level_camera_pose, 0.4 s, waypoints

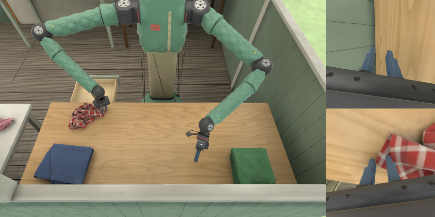R -438 1283 883, -3 100 -2, -88 -3 -47, 24. L 198 1148 449, -25 67 -70, 22 74 63, 24. Base. Camera 2116, 0 82 57, 100 -1 0
R391821471497600498412497453024 L549787362475567430522574563024 B500500500

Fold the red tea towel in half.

R389822470495600498412495453013 L549787362475568431522573564024
